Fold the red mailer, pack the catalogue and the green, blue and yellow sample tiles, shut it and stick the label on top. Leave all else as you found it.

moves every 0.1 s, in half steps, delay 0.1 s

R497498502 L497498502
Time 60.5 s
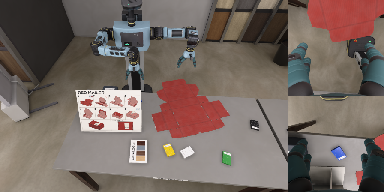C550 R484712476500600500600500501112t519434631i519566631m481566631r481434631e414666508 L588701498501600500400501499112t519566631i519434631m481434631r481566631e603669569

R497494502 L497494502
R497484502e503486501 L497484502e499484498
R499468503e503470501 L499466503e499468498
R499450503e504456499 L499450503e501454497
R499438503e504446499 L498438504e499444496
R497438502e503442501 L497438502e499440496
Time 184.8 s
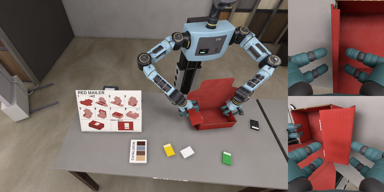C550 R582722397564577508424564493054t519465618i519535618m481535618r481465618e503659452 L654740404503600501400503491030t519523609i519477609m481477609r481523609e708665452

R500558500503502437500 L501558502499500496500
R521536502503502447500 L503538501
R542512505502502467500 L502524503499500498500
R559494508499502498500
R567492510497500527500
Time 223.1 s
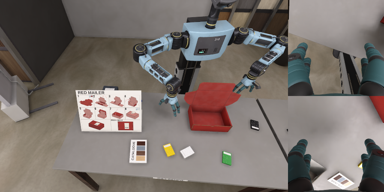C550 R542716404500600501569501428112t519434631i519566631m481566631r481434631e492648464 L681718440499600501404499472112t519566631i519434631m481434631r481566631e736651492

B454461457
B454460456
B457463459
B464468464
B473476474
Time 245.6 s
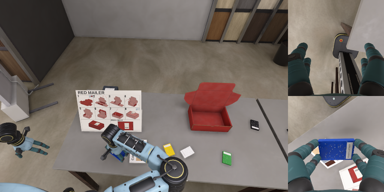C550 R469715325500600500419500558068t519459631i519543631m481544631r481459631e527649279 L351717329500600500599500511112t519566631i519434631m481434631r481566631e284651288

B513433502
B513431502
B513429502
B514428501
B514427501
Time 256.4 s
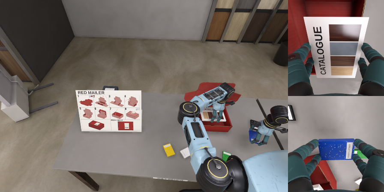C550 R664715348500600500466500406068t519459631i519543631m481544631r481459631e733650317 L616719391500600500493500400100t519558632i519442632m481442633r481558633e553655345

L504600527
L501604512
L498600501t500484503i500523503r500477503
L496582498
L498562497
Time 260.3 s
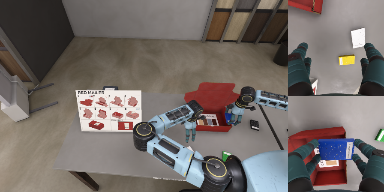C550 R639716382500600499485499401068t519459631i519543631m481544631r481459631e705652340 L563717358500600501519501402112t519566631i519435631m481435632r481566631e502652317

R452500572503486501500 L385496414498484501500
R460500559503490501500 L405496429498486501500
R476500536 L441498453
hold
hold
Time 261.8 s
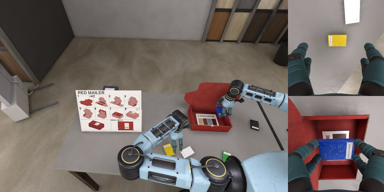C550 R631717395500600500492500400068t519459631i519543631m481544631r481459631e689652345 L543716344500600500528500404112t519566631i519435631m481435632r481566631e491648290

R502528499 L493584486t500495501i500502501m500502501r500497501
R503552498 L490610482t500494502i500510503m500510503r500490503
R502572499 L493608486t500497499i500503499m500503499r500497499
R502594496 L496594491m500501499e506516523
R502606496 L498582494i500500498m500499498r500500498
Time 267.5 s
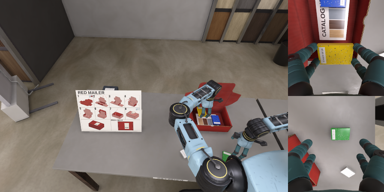C550 R631716331500600501463501407095t519444631i519556631m481556631r481445631e706655339 L601717396500600498494498400069t519541631i519456631m481456631r481542631e544655344

L500500500
hold
R499500498
hold
hold
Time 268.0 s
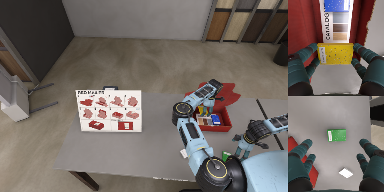C550 R630716329500600500462500407095t519444631i519556631m481556631r481445631e706655339 L602717397500600500493500400069t519541631i519456631m481456631r481542631e546655345

R499502498 L498500497
hold
hold
hold
hold
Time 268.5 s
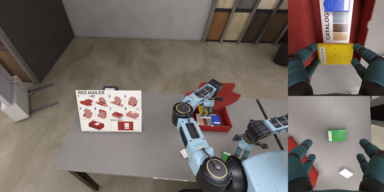C550 R630717329500600500462500407095t519444631i519556631m481556631r481445631e705656339 L602717397500600500493500400069t519541631i519456631m481456631r481542631e546655345

R495542496 L499510498
R491582497500498500500 L498526497
R488610496 L498552497e513518501
R491608497 L497572499
R495596496501498502500 L499594498
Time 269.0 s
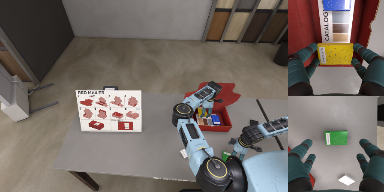C550 R629730329500600499463500407095t519444631i519556631m481556631r481445631e704661339 L602722397500600500493500400069t519541631i519456631m481456631r481542631e547656344

R498582497 L498606497
R501568497 L499596496
R501554497e491518497 L499574496
R501534497 L501544497
R499516498
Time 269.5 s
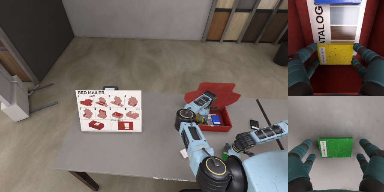C550 R629746328500600499464499407095t519444631i519556631m481556631r481445631e701669337 L602741397500600499493500400069t519541631i519456631m481456631r481542631e551665343

hold
hold
hold
Rt500512500i500488500m500489500r500512500 Lt500492500i500513500m500513500r500488500
Lt500500501i500499500m500501500r500501500
Rt500512500i500489500m500489500r500512500 Lt500502500i500498500m500498500r500502500
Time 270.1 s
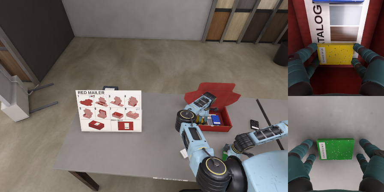C550 R628747328500600500464500407091t519447631i519554631m481554631r481446631e701669338 L602743397500600500493500400069t519541631i519456631m481456631r481542631e552666343

Rt500505500i500490500m500490500r500509500 Lt500504500i500496500m500496500r500504500
Rt500501500i500495500m500496500r500505500 Lt500511500i500490500m500490500r500510500
Rt500506500i500491500m500492500r500509500 Lt500512500i500490500m500489500r500510500
Rt500520498i500472497m500473497r500529496 Lt500507500i500495500m500495500r500507500
Rt500532493i500455488m500455488r500546487
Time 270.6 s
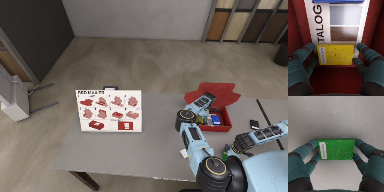C550 R628747329500600500463500407072t519456631i519544631m481544631r481456631e701669338 L602743397500600500493500400089t519552631i519447631m481447631r481551631e552666343

Rt500534492i500450484m500451485r500549484 Li500501500
Rt500532492r500547484
Rt500530494i500453486m500453487r500544486
Rt500528495i500455488m500455488r500542488
R501490497t500527495i500456489m500457489r500541489 L499486498
R501474497t500526495i500458489m500458489r500540489 L499464498
R499452498i500458490m500459490r500539490 L501442497
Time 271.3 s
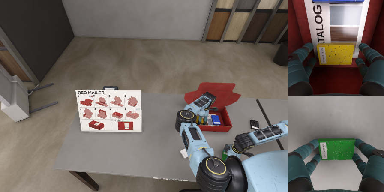C550 R628747328500600500464500407068t519459631i519544631m481544631r481459631e701669338 L602743397500600500493500400092t519554631i519446631m481446631r481553631e552666343

R499432498 L499428496e484466509
R499412498t500525496i500459490r500538490 L499420496e485456510
R499394498 L498414497e488456511
R498392511500498500500 L491418494
R494406533499494498500r500538491 L477428487498496501500
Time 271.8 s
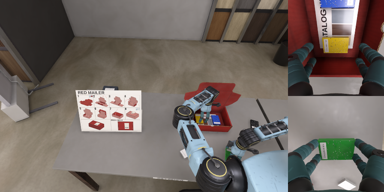C550 R628732329499600500463500407068t519459631i519544631m481544631r481459631e703662339 L602729397500600500493500400092t519554631i519446631m481446631r481553631e547659344

R488432564499488498500 L452448477498494501500
R481462593499482498500 L431466467498490501500
R476482614502480499500 L414478460500488500500
R476492624502478499500 L407484457500488500500
R476494628503478501500 L404486457500488500500
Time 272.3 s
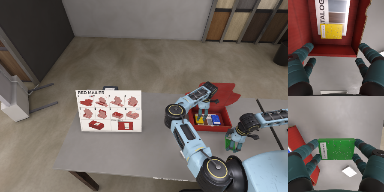C550 R626719342500600499472499404068t519459631i519544631m481544631r481459631e701655341 L592718393500600500498500400092t519554631i519446631m481446631r481553631e535654341

R478492627501476502500 L406486455498486501500
R478494627503476501500 L406486455498486501500e420486451
R478494627503476501500 L406486455498486501500
R478494630503478501500 L406488455497486499500
R479494628503478501500 L406488455497486499500
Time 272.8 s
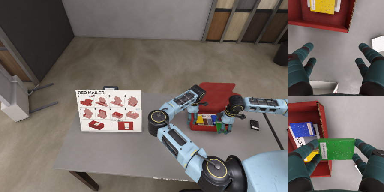C550 R621717369500600499489499401068t519459631i519544631m481544631r481459631e692653344 L572715384500600501507501400092t519554631i519446631m481446631r481553631e516652331

R482494605503482501500 L423490463
R490496563 L452492477498494501500
hold
L498498494
R504500499
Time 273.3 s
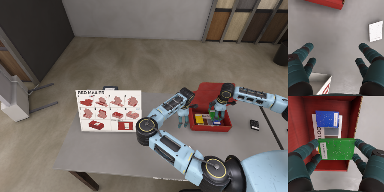C550 R617717388500600499500499400068t519459631i519544631m481544631r481459631e680653346 L558713378501600500514500401092t519554631i519446631m481446631r481553631e506651321

R503500498503500501500
hold
hold
B501501499
B505508492
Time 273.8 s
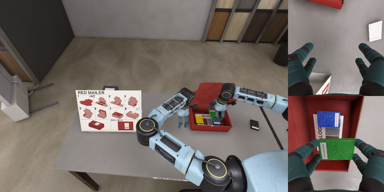C550 R617717389500600500500500400068t519459631i519544631m481544631r481459631e681653346 L558713377500600500514500401092t519554631i519446631m481446631r481553631e506651321

B513519482
B519527473
L492504506 B519526474
B512516484
hold
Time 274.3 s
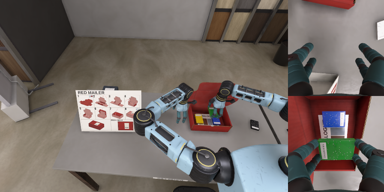C550 R616717395500600500493500400068t519459631i519544631m481544631r481459631e677653348 L557713388500600499508499400092t519554631i519446631m481446631r481553631e501651335

R513492486
R515492487501500502500
hold
R493502505
hold
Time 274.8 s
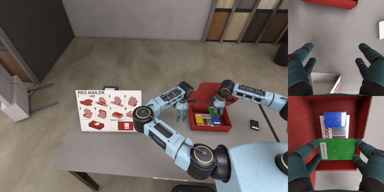C550 R617716395500600500493500400068t519459631i519544631m481544631r481459631e677653349 L558712388500600500507500400092t519554631i519446631m481446631r481553631e500651337

hold
hold
hold
hold
hold
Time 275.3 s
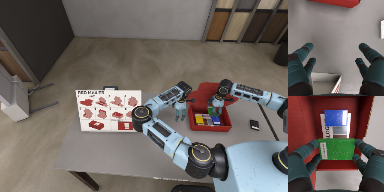C550 R616717396500600500493500400068t519459631i519544631m481544631r481459631e676653349 L556713389500600500507500400092t519554631i519446631m481446631r481553631e500651337

hold
R501542502
R505582504
R507616503
R503620501
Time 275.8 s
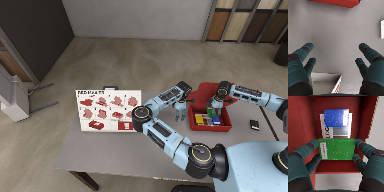C550 R616722397500600500493500400068t519459631i519544631m481544631r481459631e675656349 L556713389500600500507500400092t519554631i519446631m481446631r481553631e500651337

R502602499
R501578497
R502544496
hold
hold
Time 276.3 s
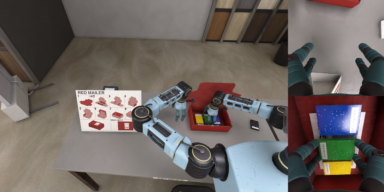C550 R616742397500600499493499400068t519459631i519544631m481544631r481459631e670666346 L556713389500600500507500400092t519554631i519446631m481446631r481553631e500651337

R503500498
Ri500460491m500460491r500537491
hold
Rt500513499i500479498m500479498r500520498 Lt500488500i500512500m500511500r500489500
Rt500499500i500499500m500499500r500500501
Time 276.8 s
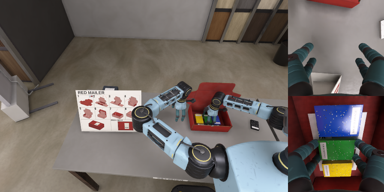C550 R616743397500600500493500400068t519459631i519544631m481544631r481459631e670666346 L556713389500600500507500400091t519554631i519446631m481447631r481553631e500651337

Rt500498500i500502500m500502500r500498500 Lt500488500i500511500m500511500r500489500
Rt500496500i500504500m500504500r500496500 Lt500488500i500511500m500511500r500489500
Rt500489500i500510500m500510500r500490499 Lt500495500i500511500m500511500r500489500
Rt500488500i500511500m500511500r500489500 Lt500495500i500505500m500504500r500496500
Rt500493500i500505500m500506500r500492500 Lt500497500i500504500m500505500r500495500
